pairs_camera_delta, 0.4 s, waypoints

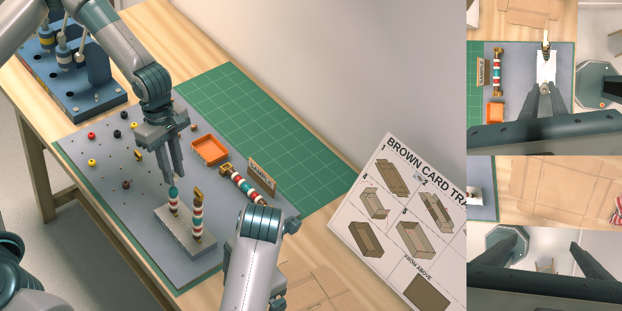R 31 292 1375, -6 68 74, 54 64 -54, 128. L -140 47 1705, 14 79 60, -67 52 -53, 23. Base. Camera 1480, 5 -67 -74

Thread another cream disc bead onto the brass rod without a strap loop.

R: position x=+0 y=+0 z=+0 | L: position x=-2 y=+23 z=+25 rotation rx=+0.0 ry=+0.1 rz=-0.1 grip=-23 | base forward=+0 left=+0 turn_left=+0.0
